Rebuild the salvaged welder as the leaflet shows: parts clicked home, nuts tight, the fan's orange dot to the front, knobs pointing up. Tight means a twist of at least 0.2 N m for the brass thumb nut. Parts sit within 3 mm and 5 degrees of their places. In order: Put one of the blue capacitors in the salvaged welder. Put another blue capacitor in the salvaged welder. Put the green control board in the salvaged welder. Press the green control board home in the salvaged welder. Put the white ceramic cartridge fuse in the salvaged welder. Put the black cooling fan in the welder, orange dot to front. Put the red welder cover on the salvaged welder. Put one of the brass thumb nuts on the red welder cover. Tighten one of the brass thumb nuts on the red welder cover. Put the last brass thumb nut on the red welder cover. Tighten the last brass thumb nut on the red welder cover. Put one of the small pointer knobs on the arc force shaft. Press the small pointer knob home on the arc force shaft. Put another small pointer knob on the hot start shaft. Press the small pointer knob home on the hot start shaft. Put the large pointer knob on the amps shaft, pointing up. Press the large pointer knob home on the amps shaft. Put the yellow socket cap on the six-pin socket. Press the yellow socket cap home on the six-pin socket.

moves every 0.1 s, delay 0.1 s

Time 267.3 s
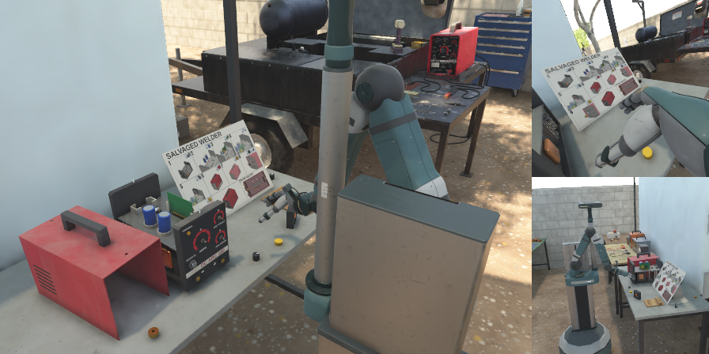C526 R496662519419558512515500599091t515494624i521600625m504600626e557553458

B539499478
R502500503 B550499471
B554498469
B552499470
B543499476
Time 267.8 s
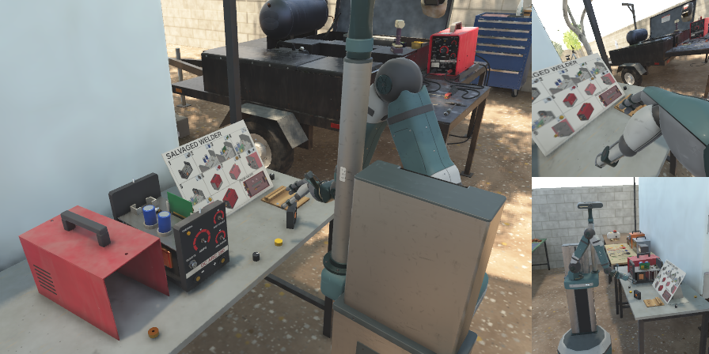C526 R518662541420558519523500597091t515494624i521600625m504600626e574553475

B529499483
B513500491
hold
hold
hold
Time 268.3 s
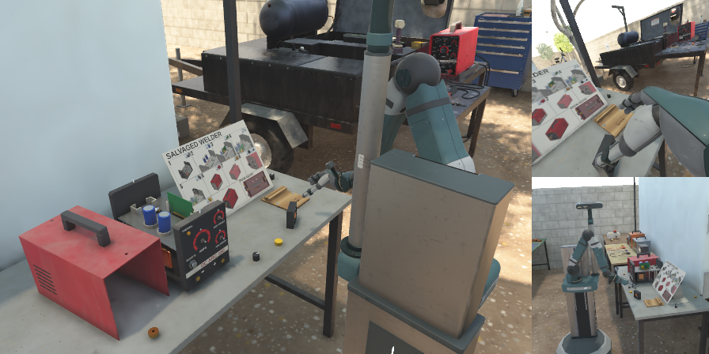C526 R533662554421558523528500596091t515494624i521600625m504600626e585553485

hold
hold
hold
R501515500
R501530500
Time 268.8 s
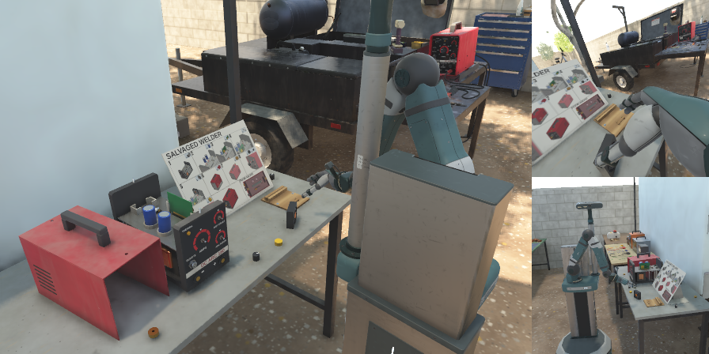C526 R533662554422558523528500596091t515494624i521600625m504600626e585553485

R501534500500500501500
R501528500501500501500
R501516499
R501506500
hold
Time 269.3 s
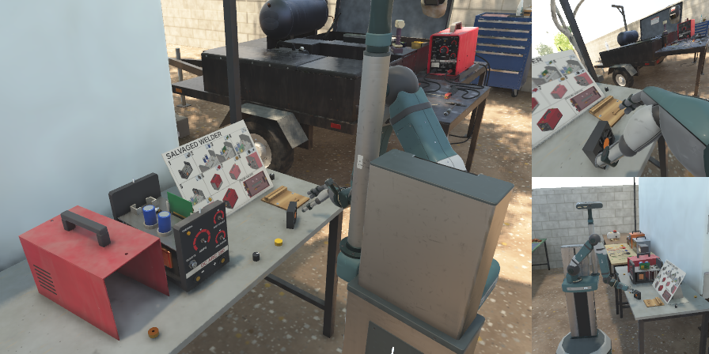C526 R533676554421557523528500596091t515494624i521600625m504600626e578562497

hold
hold
hold
R493504502500499500500
R486509504499498500500
R483512504499497500500
